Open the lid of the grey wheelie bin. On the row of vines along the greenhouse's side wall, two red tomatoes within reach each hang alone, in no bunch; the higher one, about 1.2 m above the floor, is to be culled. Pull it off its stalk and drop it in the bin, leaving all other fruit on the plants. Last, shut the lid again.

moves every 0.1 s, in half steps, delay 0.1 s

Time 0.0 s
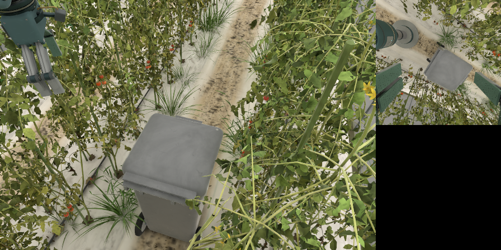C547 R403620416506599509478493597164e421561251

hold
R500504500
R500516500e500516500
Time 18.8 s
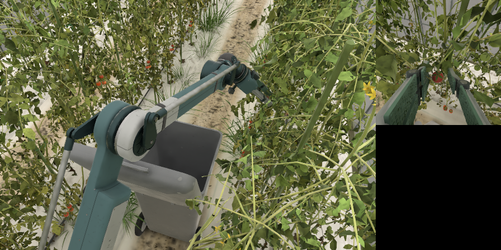C547 R597714495572569505507500400046e465618358

hold
hold
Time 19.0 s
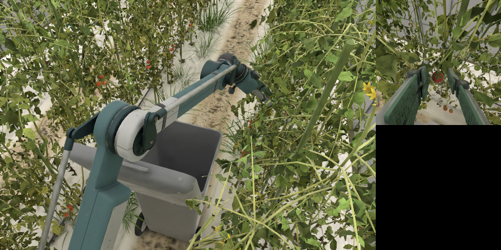C547 R597714495572569505507500400038e465618358

hold
R494504501
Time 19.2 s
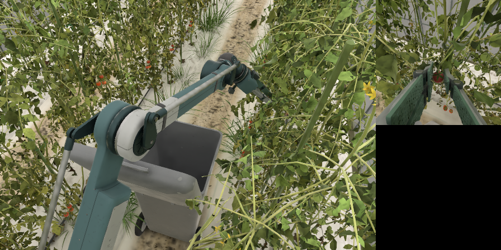C547 R597714495572569505507500400025e465618358

R485512503
R475518503
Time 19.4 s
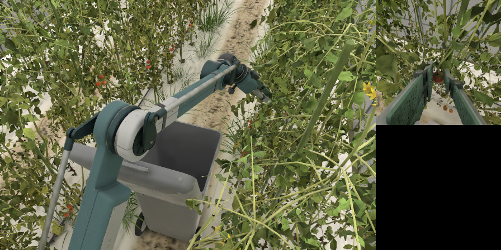C547 R597715495572569505507500400025e465618358

R464526506
R453532510
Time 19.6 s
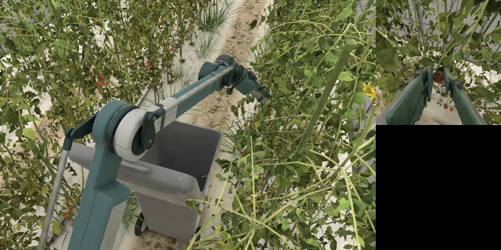C547 R594717496572569505507500400025e464618358

R451536511
R462528509
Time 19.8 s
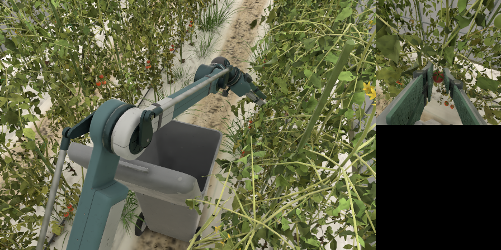C547 R589720497572569505507500400025e462618359

R477518506
R487508502
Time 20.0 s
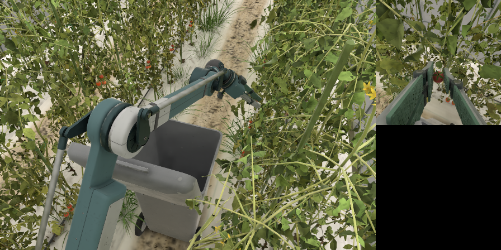C547 R585724498573569505507500400025e460618360

R496502501
hold
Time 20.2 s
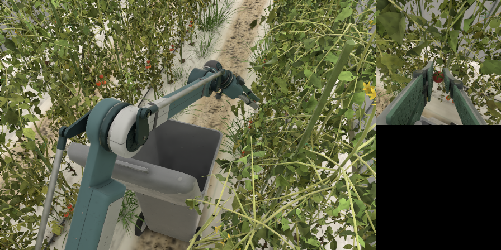C547 R583725498572569505507500400025e460618360

hold
R492506501500498502500
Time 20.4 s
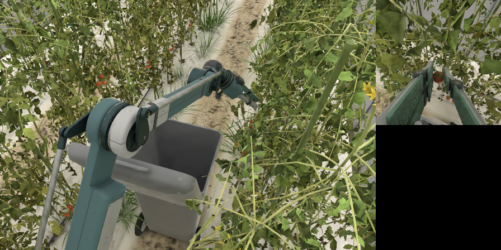C547 R583725498572569505507500400025e460618360

R477516502
R457528504499494504500
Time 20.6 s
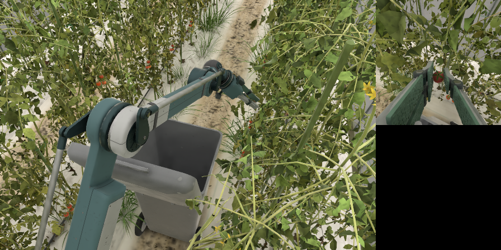C547 R582725498572570505507500400025e460618360

R438538505497492508500
R420546502496490509500
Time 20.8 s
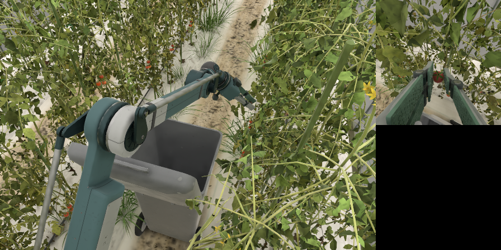C547 R578728499571570507509500400025e458617360

R408554501498490510500
R403556494498490512500
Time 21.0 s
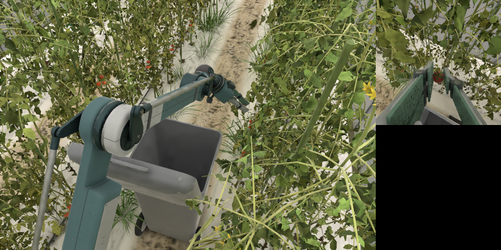C547 R570733499569572508513499401025e456616360

R402556492495488513500
R402556492495488513500
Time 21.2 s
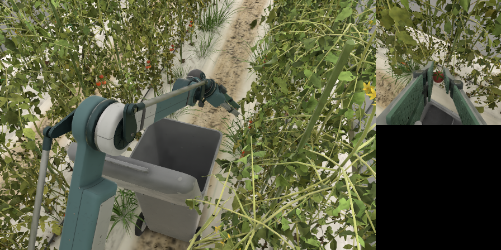C547 R559739498566574511517499401025e452614359

R402556490495488513500
R405558488495490513500
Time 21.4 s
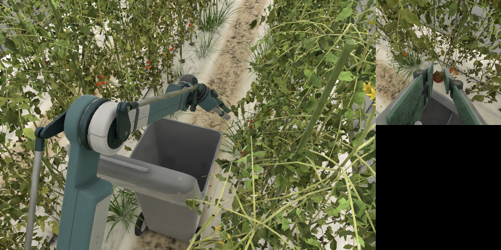C547 R548746497563576513522498402025e449613358

R403556486495490513500
R405560486495488513500
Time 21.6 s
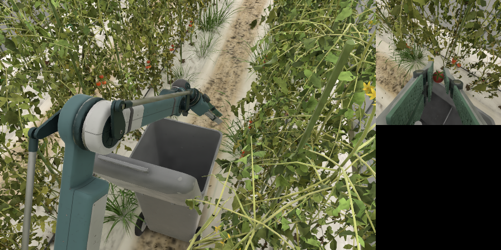C547 R537752496560579515526498404025e446611357

R407560485495488515500
R409564485495488515500
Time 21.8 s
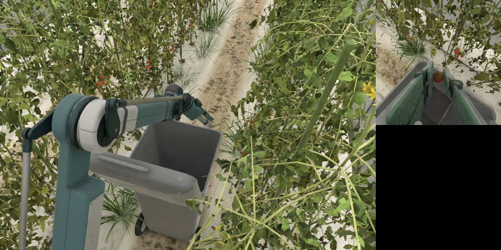C547 R527758494557581517531498405025e443611357

R409568485495490513500
R412572484495490513500
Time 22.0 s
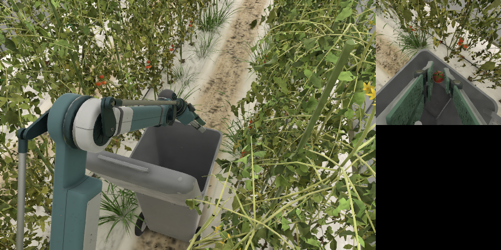C547 R517765492553583518535498406025e441610358

R417576485495488515500
R425582486495488515500
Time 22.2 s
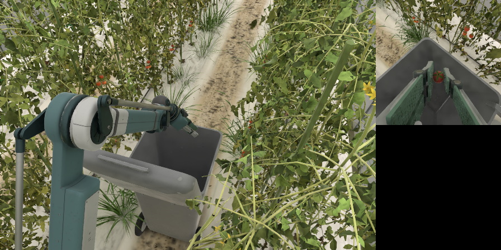C547 R507773490550585519539498408025e439611359

R433586488495488513500
R451584491494490513500
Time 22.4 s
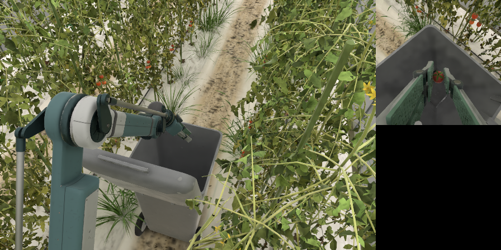C547 R499782489545587521543499410025e438613362

R467576494494492513500
R484556497496494509500
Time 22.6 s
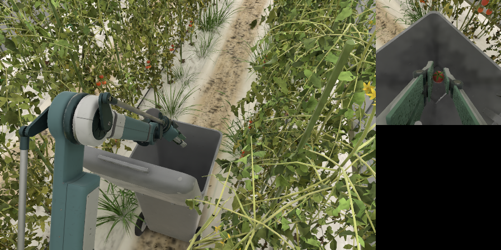C547 R493791487542588522547499412025e437616366

R494534499499496508517
R498514500
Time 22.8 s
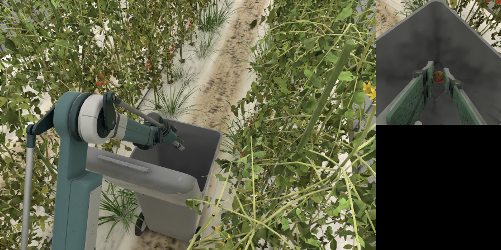C547 R491798487539590522549500413025e438619369

hold
hold
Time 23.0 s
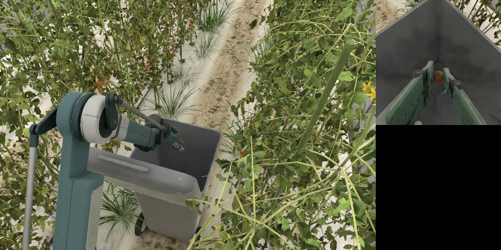C547 R491800487537590522550500414025e439619370

hold
hold
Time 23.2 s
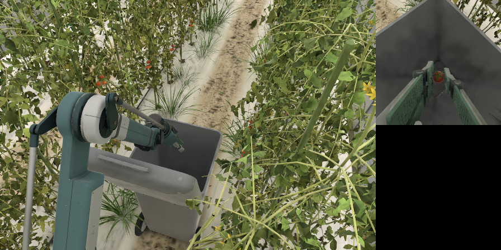C547 R491800487537591521550500413032e439619370

hold
hold
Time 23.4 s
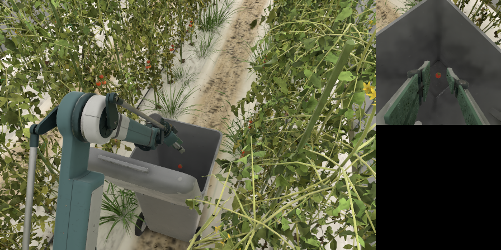C547 R491800487536591521550500413042e439619370

hold
hold
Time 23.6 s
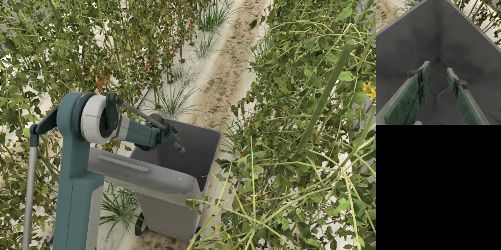C547 R491800487536591521550500413042e439619370

hold
hold
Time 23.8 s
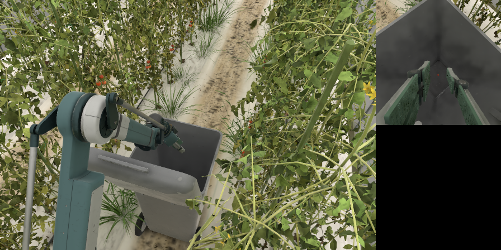C547 R491800487536591521550500413042e439619370

R499490496500502500494
R496474489500504502500
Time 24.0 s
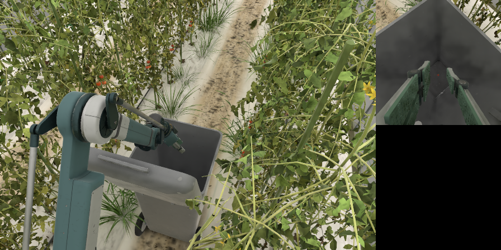C547 R491800487536591521550500413042e439619370

R491448480504506503500
R489428472505508505500
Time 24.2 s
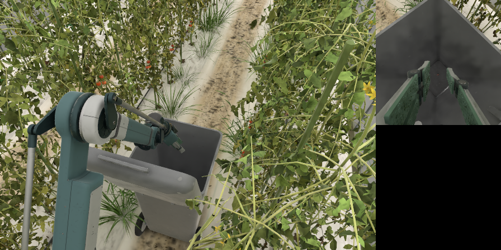C547 R490797486536591521549500413042e439618368

R483408460505512507500
R480398454505514507500
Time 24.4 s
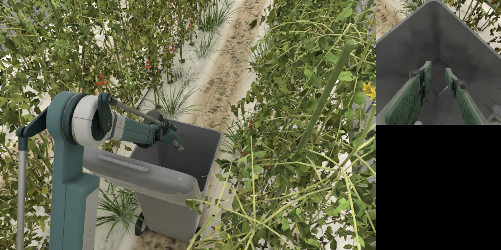C547 R489789483535591521546503411036e437612361

R477392447507514507500
R475396447507514507500
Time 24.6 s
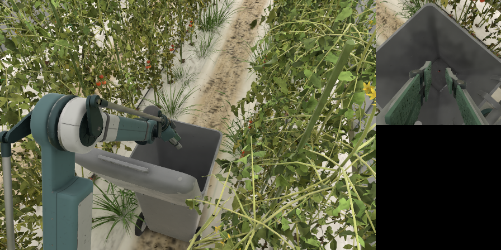C547 R487778478533592521541506409036e435605351

R473398446507514507500
R472398444507514505500
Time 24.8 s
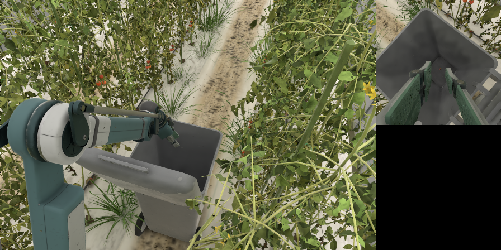C547 R484766472531593521536509407036e432598339

R470398440507514505500
R467400439507514507500
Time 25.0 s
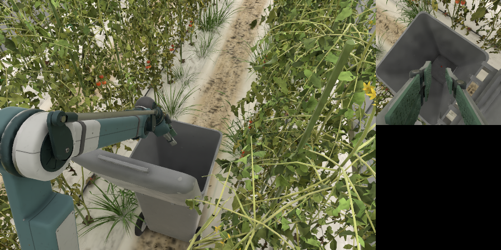C547 R481755466530593522530512406036e429593326

R467402439507514507500
R467402437505514507500
